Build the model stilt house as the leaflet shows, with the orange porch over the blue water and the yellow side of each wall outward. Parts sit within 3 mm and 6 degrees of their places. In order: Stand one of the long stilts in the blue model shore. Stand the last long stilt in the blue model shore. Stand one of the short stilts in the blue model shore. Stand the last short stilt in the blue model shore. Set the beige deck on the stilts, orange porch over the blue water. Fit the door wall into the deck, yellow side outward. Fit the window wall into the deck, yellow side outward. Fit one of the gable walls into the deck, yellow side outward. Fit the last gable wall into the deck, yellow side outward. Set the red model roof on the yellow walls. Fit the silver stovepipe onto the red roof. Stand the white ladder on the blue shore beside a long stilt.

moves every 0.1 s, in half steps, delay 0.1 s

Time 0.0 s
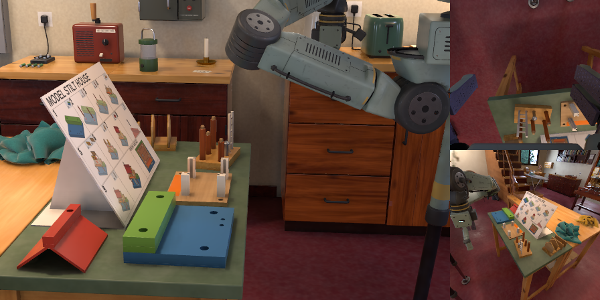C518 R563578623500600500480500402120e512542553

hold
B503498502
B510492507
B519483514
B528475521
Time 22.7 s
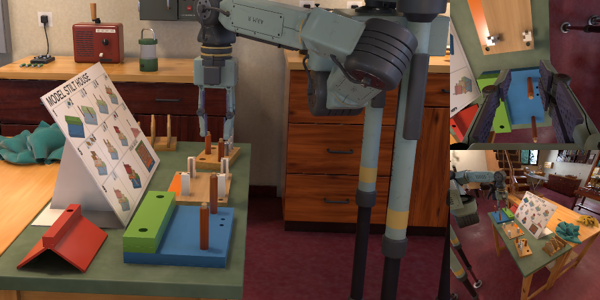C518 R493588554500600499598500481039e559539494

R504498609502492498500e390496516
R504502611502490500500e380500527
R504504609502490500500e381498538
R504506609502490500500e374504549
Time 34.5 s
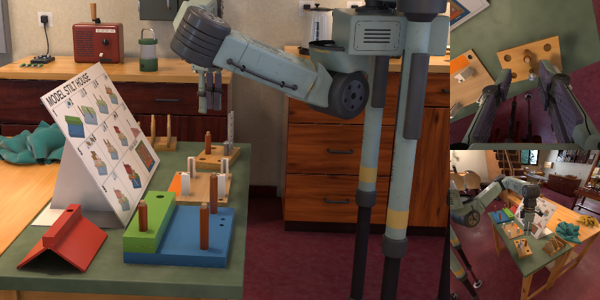C518 R488594630500600499551501586038e486539539

hold
hold
R502522500
R502544500500500498500
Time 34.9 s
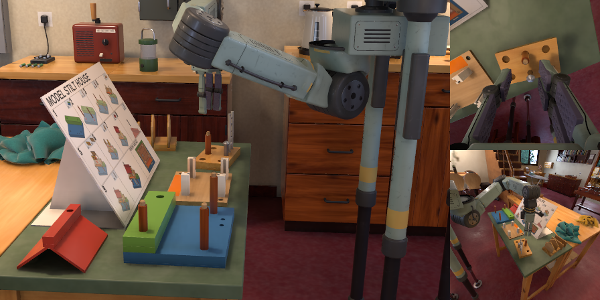C518 R487594630500600500551500586038e485540540

R500562498
R500572498
R500576500
R500572500500500500486
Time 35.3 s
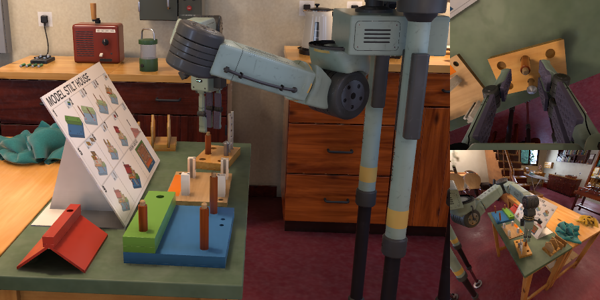C518 R488609630501600500551500586038e483545540

R500552500
R502528500
R502510500
R500504500
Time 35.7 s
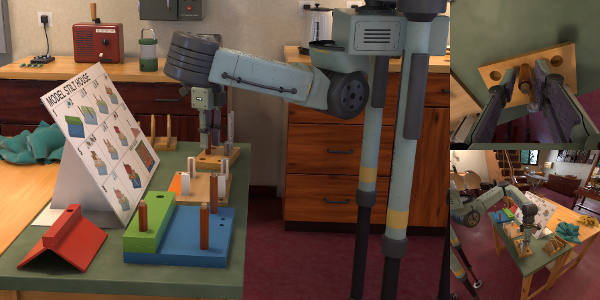C518 R488618630501600500550500586023e481550540

hold
R498500500502500500483
hold
hold
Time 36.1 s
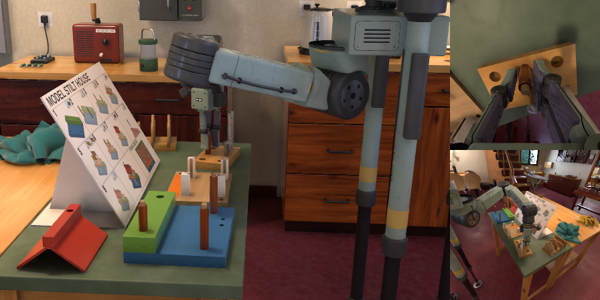C518 R488618630501600501550499586020e481550540

hold
hold
hold
hold
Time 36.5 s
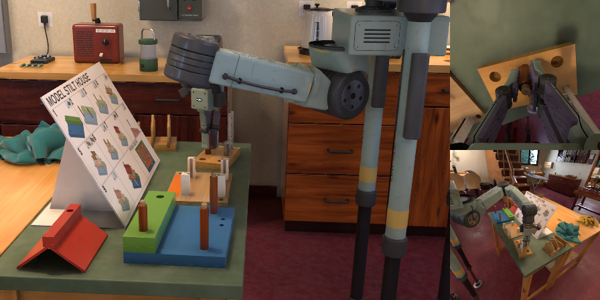C518 R488618630501600501550499586014e482550539

hold
hold
hold
R500476500e502494500
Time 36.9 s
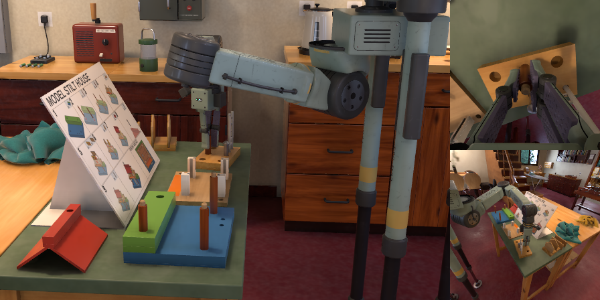C518 R488618630501600501550499586013e482550539

R499450494500498500500e509484495
R493440467498484500500e525474469
R486444438500466500500e545474438
R481454415500454500500e561478418
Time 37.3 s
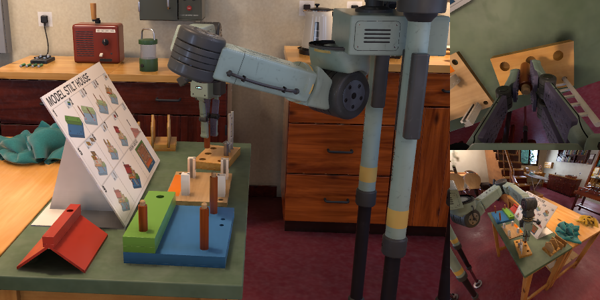C518 R486609625500600500543500590013e484547537

R480468405500450500500e569486415
R477476399498446500500e578490414
R477480399500444498500e583494418
R477484399500444498500e584498428
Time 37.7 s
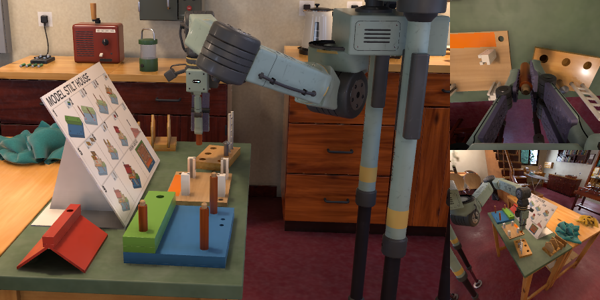C518 R482601605500600501506499600013e499544518

R479486399498446500500e583498438
R477488395498444500500
R475490397500444500500
R475492397500444500500
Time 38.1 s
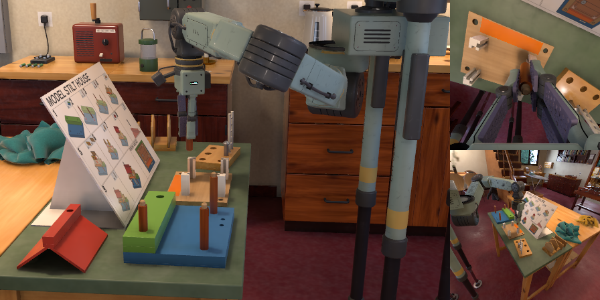C518 R477599583500600502465498594013e518544504

R477496399498446500500
R477498399498446500500
R477500399498446502500
R477502397498444502500e556504484
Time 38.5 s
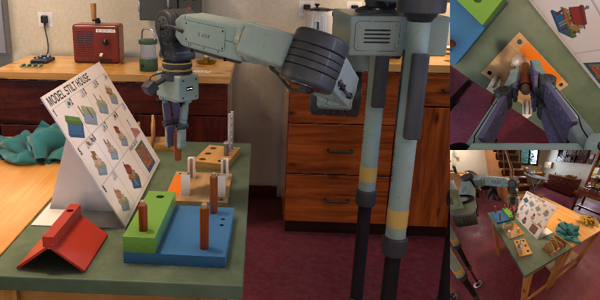C518 R472598560499600502430498572013e534544496

R477506399500444500500
R478514403500448500500
R479522411498452500500
R486530438498466502500
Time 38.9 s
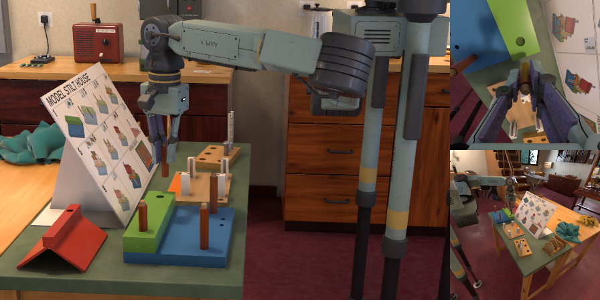C518 R467600539499600502408498538013e545545493

R491534467498482502500
R497522490
hold
R500500500500500500500
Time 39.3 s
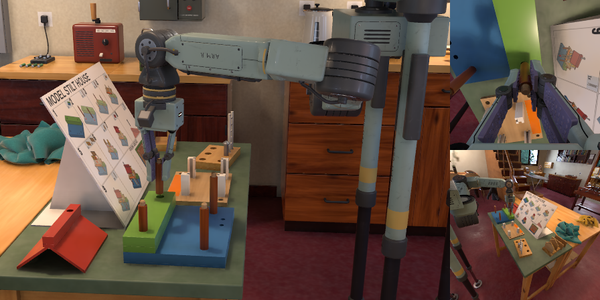C518 R466605532498600500404498527013e548547492

R500500500
hold
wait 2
R500504502
R500508504
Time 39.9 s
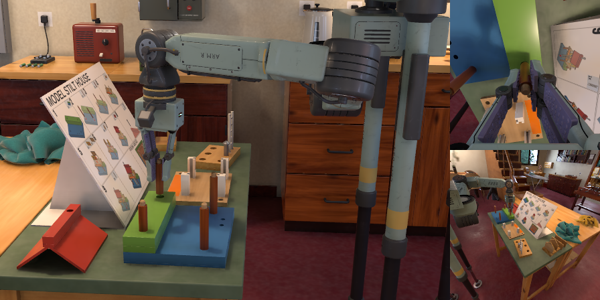C518 R466605532498600501404498526013e548547492

R500510502
R500510500
R500510500
R500510500
